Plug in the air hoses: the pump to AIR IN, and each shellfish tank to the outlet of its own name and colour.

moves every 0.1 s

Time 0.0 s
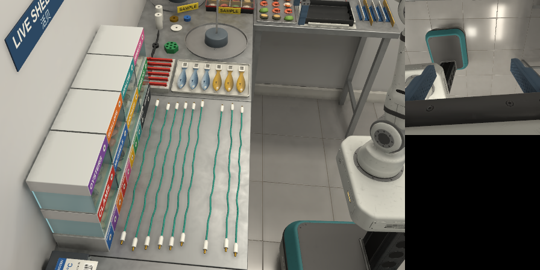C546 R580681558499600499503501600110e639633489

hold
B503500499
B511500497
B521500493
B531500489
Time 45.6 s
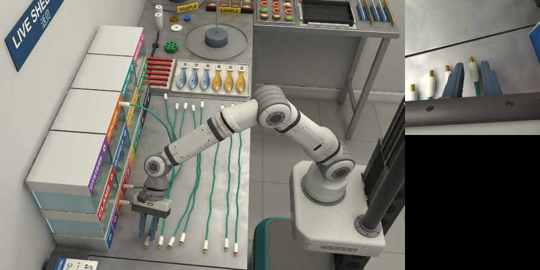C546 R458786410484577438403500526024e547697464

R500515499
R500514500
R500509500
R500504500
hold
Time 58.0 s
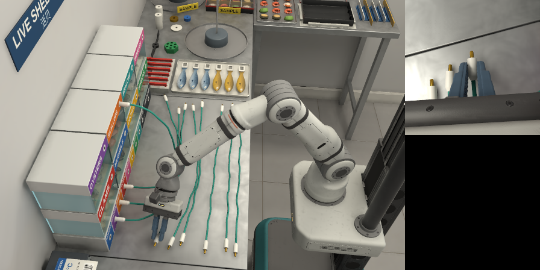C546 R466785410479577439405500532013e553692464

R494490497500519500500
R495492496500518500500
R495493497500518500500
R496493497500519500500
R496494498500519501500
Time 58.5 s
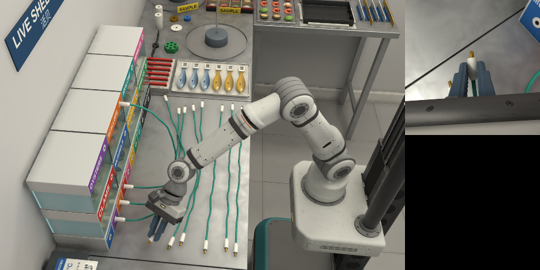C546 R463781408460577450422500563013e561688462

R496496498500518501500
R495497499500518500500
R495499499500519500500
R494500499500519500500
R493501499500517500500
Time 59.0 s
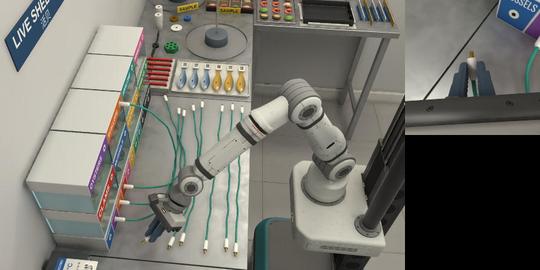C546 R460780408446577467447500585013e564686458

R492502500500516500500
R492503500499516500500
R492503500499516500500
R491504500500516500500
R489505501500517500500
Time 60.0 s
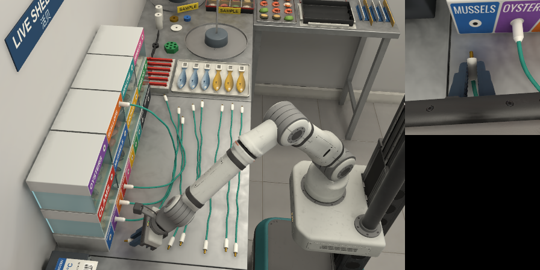C546 R446786409436577504506500600013e556696446

R489503502500507500500
R497500501
hold
hold
hold
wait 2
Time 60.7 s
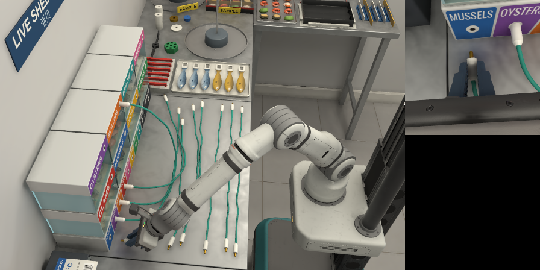C546 R444786409436577507510500600013e553698445

R492497503
R484495505
R483496505
R487498503
R489499502
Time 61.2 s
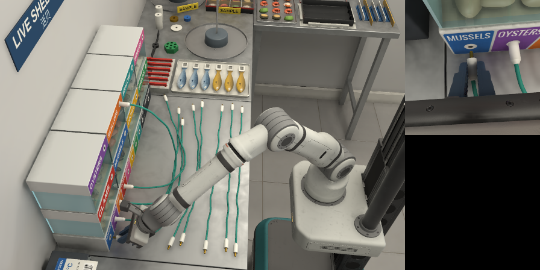C546 R437785411436577507510500600013e550701445

R489499501
R489499501500500501500
R488500502500500502500
R484501502500500503500
R481501502500501504500
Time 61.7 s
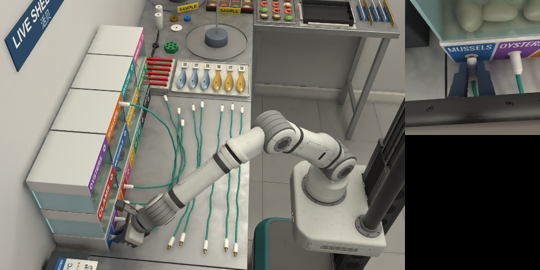C546 R434785411436576507510499600013e547703445

R480501503
R482501502
hold
R484501502
R492500502500499503500
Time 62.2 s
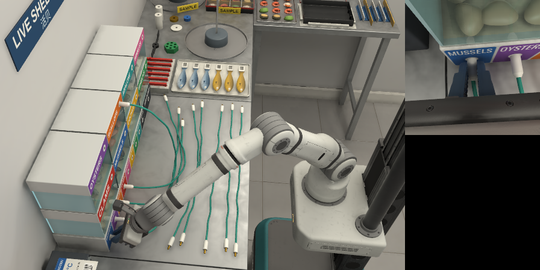C546 R433785411436577507511500599013e546705445

R500500501499499501500
R502500501
R502500501500500500500
hold
hold
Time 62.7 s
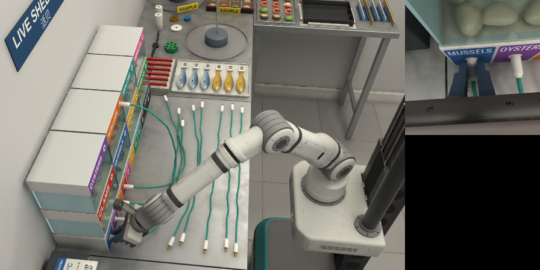C546 R433785411436576506509501600013e547703446

R499500501
R498500501501501500511
hold
R499500500500500500500
hold
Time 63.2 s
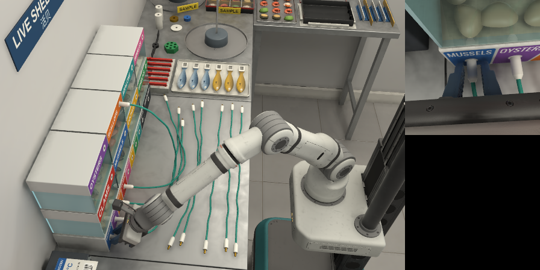C546 R433785411436577506510500600024e547704445

hold
R500500500
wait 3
R504490500
R510481500
R520475504500502500500
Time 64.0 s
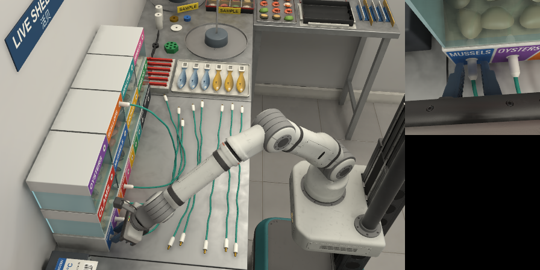C546 R435781411436576506510500600024e549701446

R528475508500505500500
R536475514500507500500
R542477519501508500500
R544478522501509500500
R545480524501511500500
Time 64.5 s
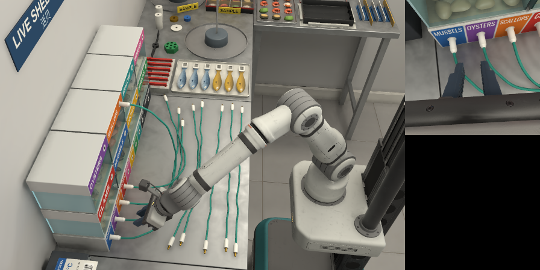C546 R454768419437576515522500598024e566687452

R545482527501512500500
R544483528501512500500
R543484530500512500500
R543486532500513500500
R542487535501514500500
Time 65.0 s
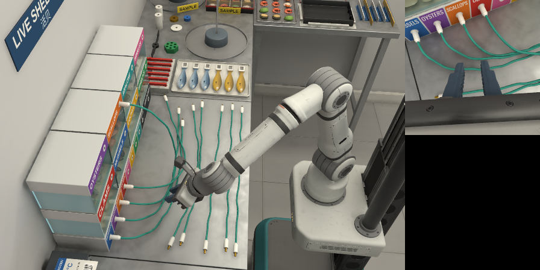C546 R478759435441575529543499590024e585677461

R540488537501515499500
R537490540500515499500
R535492543500515499500
R531494547501516500500
R527496549501517500500
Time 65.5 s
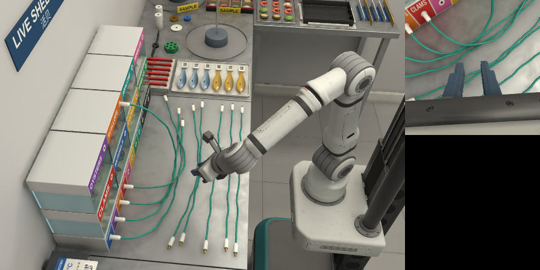C546 R498755457451575544566499575024e600672471

R521499552500516499500
R515501554500515499500
R508503555500515500500
R503506555500514500500
R497508554500512499500
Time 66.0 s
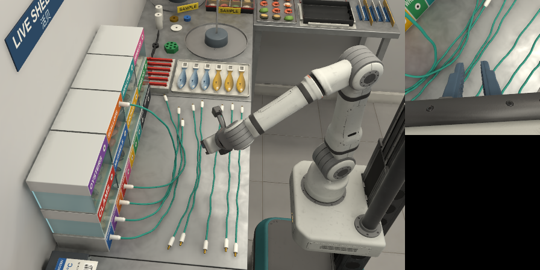C546 R505756485465576555584499555024e606672476

R492509553500511499500
R487511552500510500500
R483511551500509501500
R480512550500508500500
R478513549500506500500
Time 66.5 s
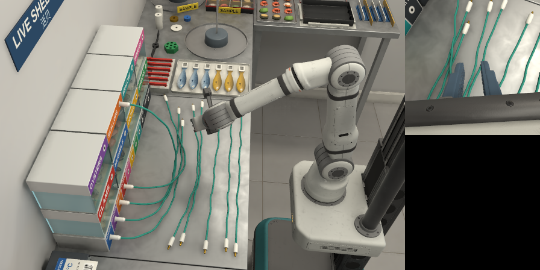C546 R498761512476576560592499539024e594673478

R477513548500505500500
R476512548500505500500
R474513547500504501500
R473514546500503501500
R472513546500503500500
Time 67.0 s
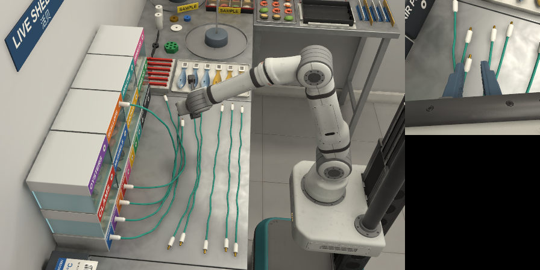C546 R486768537480577561595500531024e577679485

R472514546500502500500
R472515545
R472514545500501501500
R472514545
R473516544
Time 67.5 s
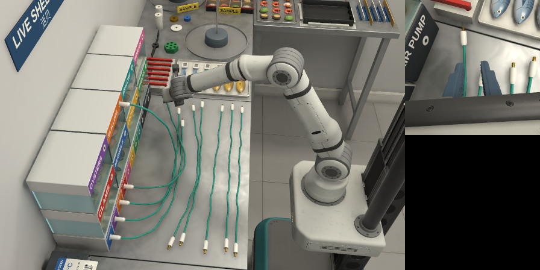C546 R471775561482577561596500528024e559689497

R477517539501500500500
R482517532
R490511519
hold
hold
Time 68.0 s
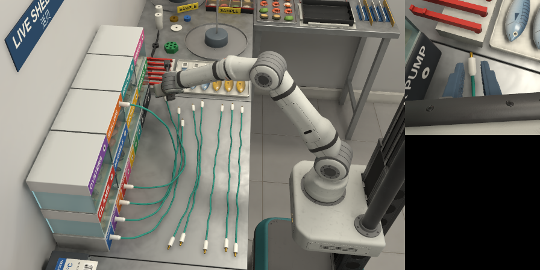C546 R464782575482577561596500528024e551698505

hold
R497510505
R496519509
R497523508
R499519503
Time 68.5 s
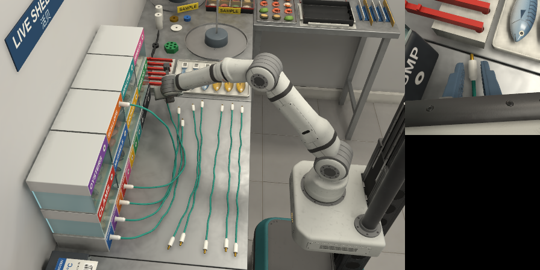C546 R462788577482577562596500528024e548701507

R500511500
R500506500
hold
hold
R500501500500501500476
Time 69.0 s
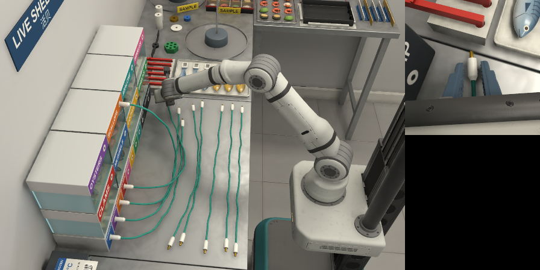C546 R462791578482577562596500528024e547702508

hold
R500501500500500500500
hold
hold
hold
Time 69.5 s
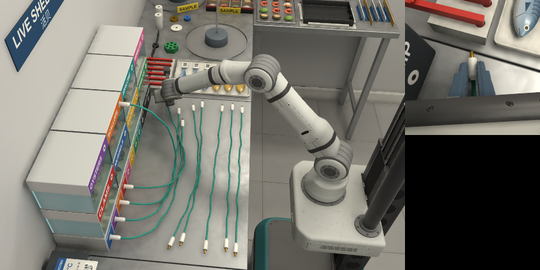C546 R462791577482576562596500527012e547702508

R509491499
R519481497499499500500
R529472492499498500500
R536471486499497499500
R539473479500496499500
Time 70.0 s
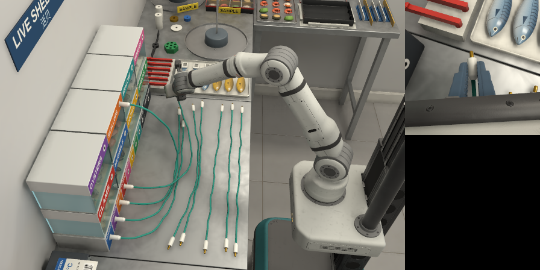C546 R476780573480577561595500531012e558692504

R539476472499496500500
R535478466499496500500
R531479462499496500500
R528480458499495499500
R525481456499495499500
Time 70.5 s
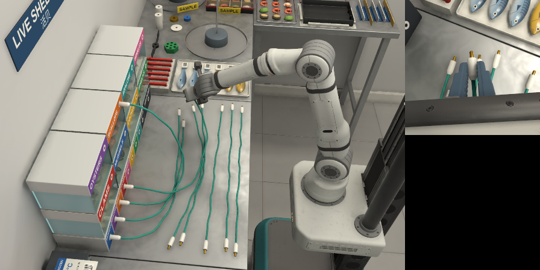C546 R493769553475578558592500539012e580678491

R522481455499495500500
R520482453500494500500
R517482452500494500500
R514482451499494500500
R512483450499493500500
